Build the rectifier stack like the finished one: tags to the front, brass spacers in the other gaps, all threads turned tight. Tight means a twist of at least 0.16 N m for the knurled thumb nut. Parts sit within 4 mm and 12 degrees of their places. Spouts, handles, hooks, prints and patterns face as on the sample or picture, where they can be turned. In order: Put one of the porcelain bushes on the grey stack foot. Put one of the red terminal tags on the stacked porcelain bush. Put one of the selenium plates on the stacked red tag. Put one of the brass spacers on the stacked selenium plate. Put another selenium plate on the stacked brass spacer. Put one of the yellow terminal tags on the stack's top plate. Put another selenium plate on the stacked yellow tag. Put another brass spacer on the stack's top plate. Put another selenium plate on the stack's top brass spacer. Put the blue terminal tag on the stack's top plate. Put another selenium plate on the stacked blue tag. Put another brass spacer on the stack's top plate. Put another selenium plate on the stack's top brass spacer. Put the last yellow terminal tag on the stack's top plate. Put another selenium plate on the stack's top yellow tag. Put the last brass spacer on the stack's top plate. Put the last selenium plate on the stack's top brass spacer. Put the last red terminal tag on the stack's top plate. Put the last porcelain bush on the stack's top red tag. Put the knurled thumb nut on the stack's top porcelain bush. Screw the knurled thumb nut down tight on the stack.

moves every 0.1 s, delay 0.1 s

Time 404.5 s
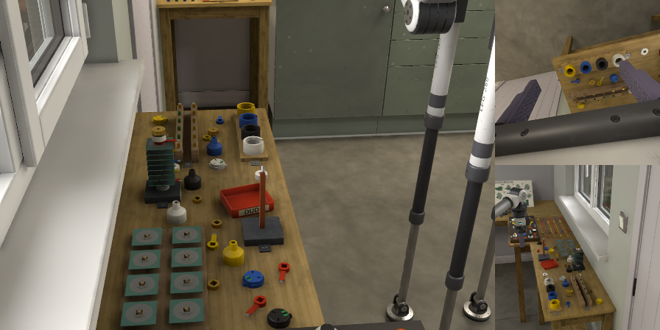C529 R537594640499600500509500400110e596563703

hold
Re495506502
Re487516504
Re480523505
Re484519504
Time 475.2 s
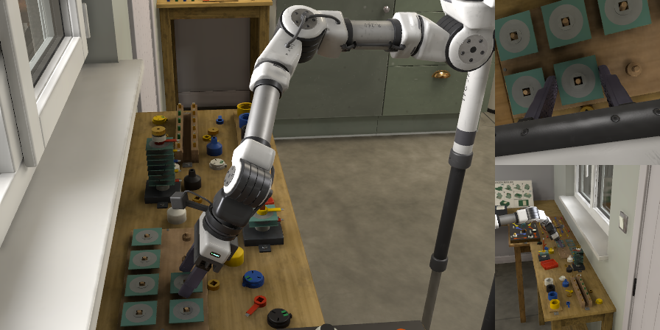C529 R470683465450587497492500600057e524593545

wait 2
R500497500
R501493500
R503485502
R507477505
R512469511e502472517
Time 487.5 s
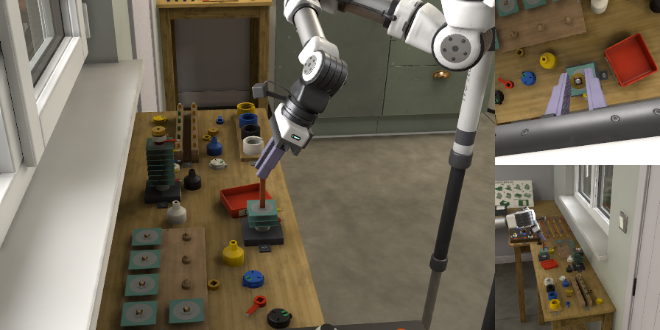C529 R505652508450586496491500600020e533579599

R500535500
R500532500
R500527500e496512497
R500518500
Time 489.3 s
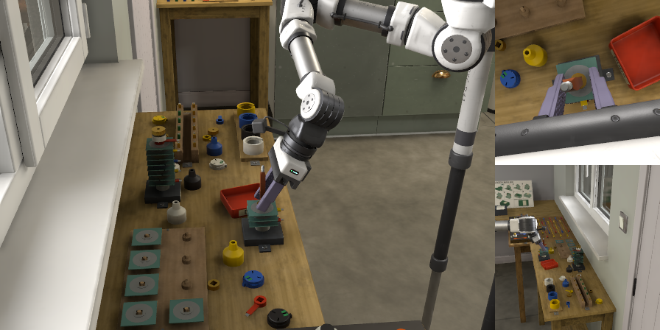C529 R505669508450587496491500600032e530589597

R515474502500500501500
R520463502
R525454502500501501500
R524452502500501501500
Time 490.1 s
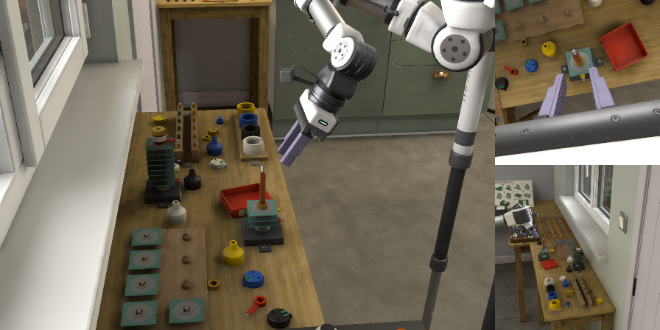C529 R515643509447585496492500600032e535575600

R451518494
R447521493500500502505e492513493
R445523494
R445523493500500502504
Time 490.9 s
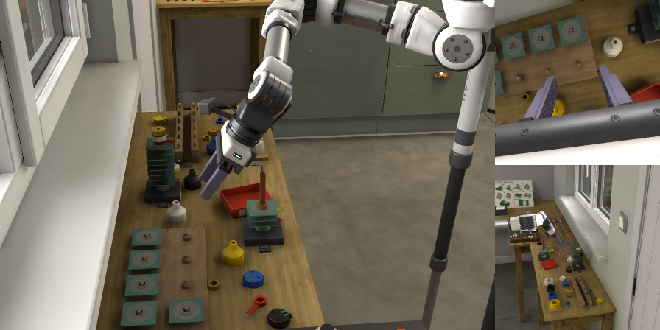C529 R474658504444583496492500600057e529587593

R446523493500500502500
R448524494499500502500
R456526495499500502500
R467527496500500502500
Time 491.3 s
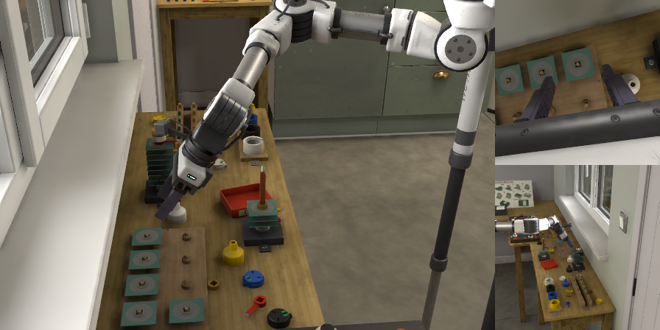C529 R453667502443582496492500600065e525596585

R481523497500500502500e497514487
R492517499e499507494
R498508500
hold
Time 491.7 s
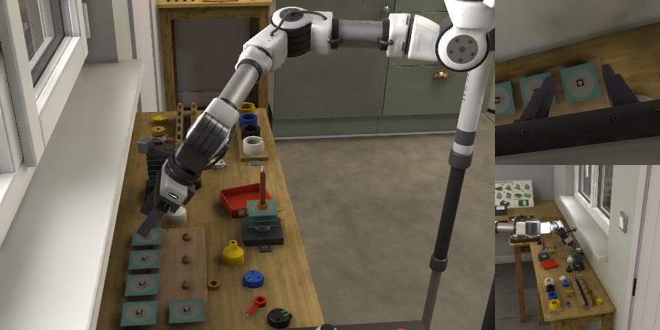C529 R446676501442581496493500600065e523602579

hold
hold
R500504500
R500508500
R500514500
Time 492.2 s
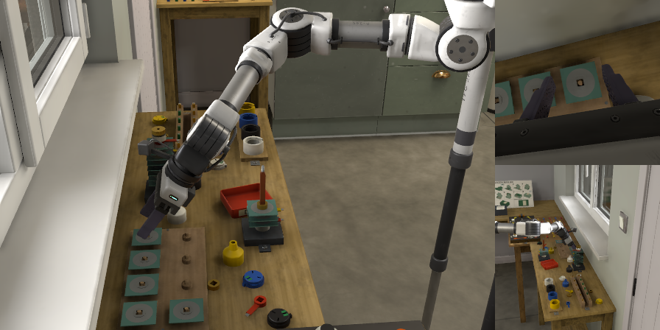C529 R446677501441581496493500600065e523602579

R500516499
R500514499
R500509500
R500505500
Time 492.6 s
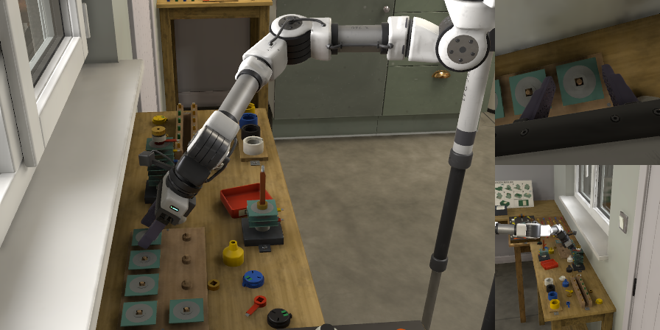C529 R446682501441581496493500600065e523606578

hold
hold
R500499500500500500484
hold
hold
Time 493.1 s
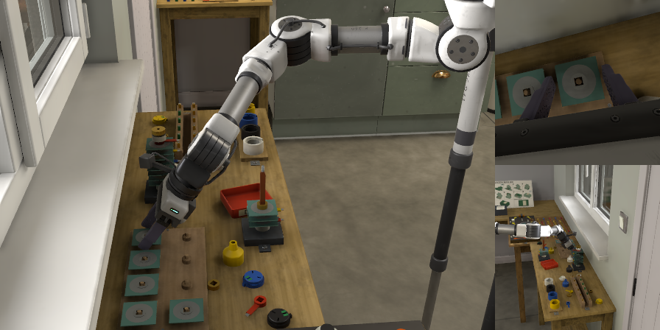C529 R446683501441581496493500600065e523606578

hold
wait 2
R500498500500500500490
R501494500
R505485501
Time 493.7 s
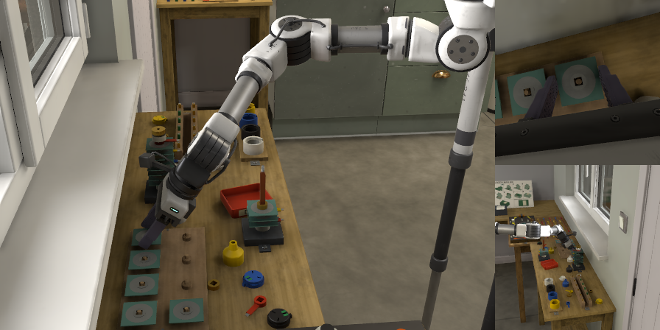C529 R446683501441581496493500600057e523606578

R510477501
R519470503
R528467504
R537467506
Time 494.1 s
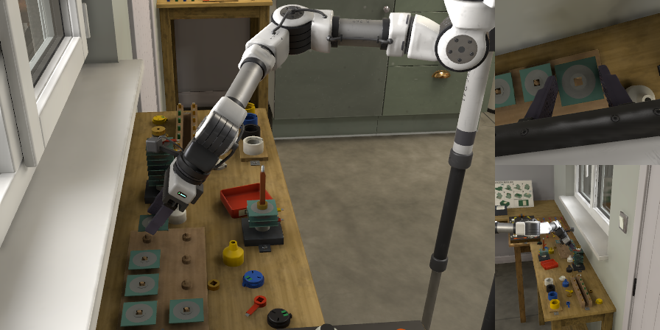C529 R452673502441581496493500600057e524601582

R543468506
R545469507e509472521
R546468506
R546468506
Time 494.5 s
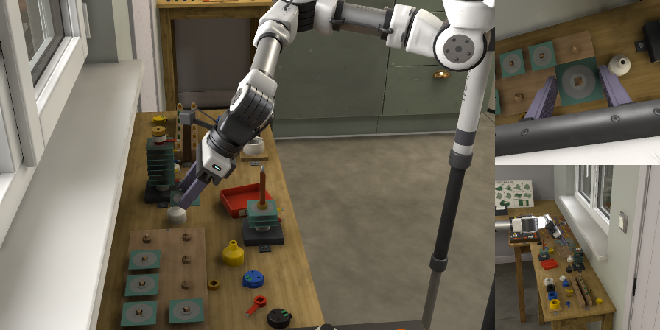C529 R469660504441581495492500600057e527591590

R546469506
R545469507
R545470507
R544473506
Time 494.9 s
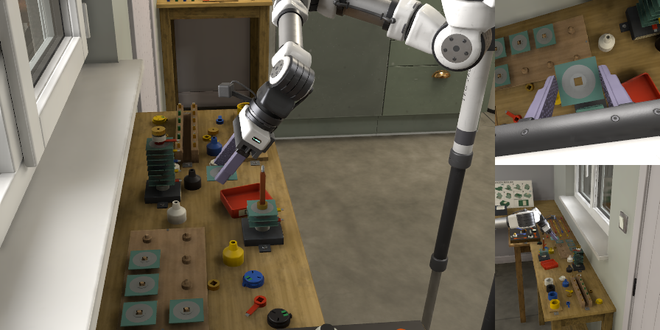C529 R487648506441581495492500600057e531581597

R540479505
R533490504
R525501503
R515507502e501497500
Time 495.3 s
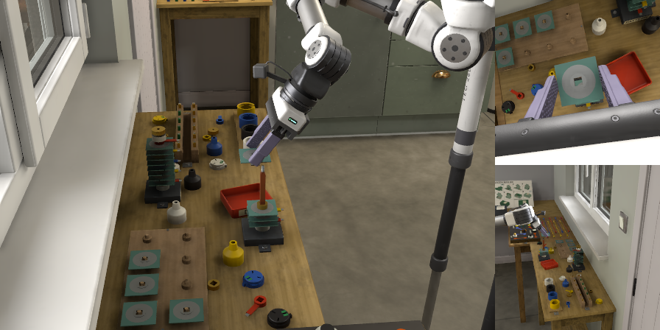C529 R502641508441581496492500600057e534575600

R508508501e500499499
R503505500
R501503500
R500501500
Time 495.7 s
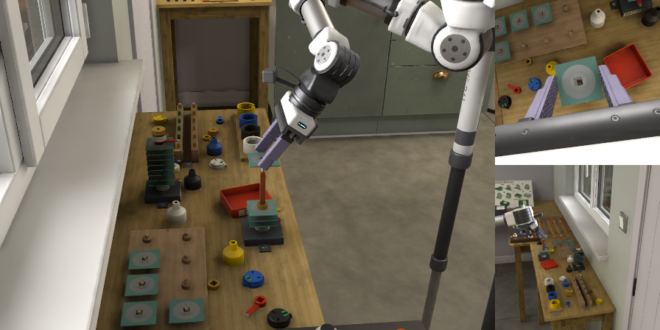C529 R505643509441581496492500600057e534575600

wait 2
R500501500
R499503500
R499506499
R499509499500499500500
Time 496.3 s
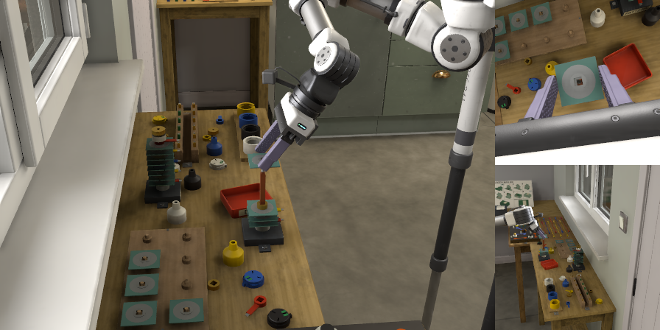C529 R505644509441581496492500600057e534575600

R500512499
R500515500
R500519500
R500523500
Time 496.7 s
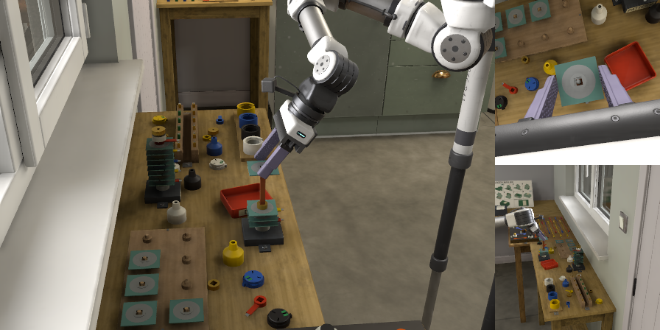C529 R505649509442581495492500600057e533578599

R500529500
R500532500
R500531500
R500526500
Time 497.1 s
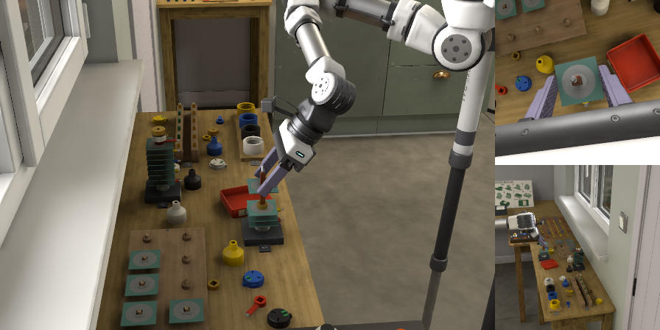C529 R505660509442581495492500600057e531584597

R500518500
R500510500
hold
hold
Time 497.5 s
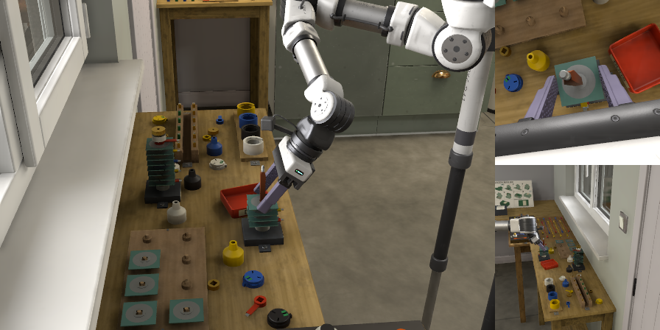C529 R504668509441581495492500600057e529590596

R500501500500500500511
hold
hold
hold
hold
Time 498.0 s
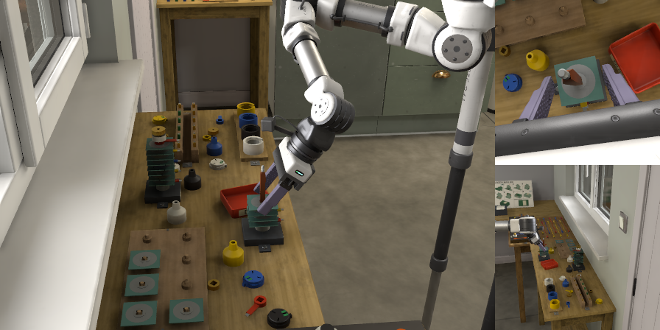C529 R505668509441581495492500600068e529590596

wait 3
R505496500
R511491502e502491501
R517486507500499500500
R519484514500496500500
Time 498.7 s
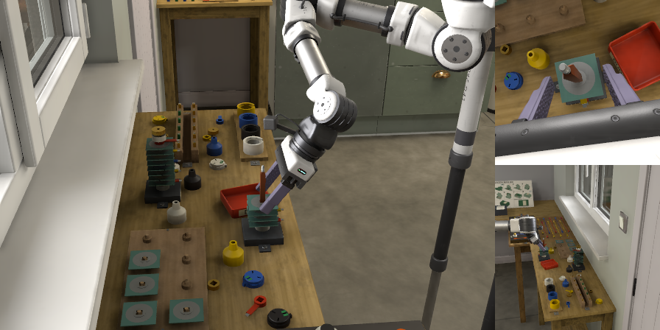C529 R506666509441581495492500600068e530589596

R513487526500492499500
R503493537500489499495
R493499547500486499500e544484561
R488503552500484499500e553483562
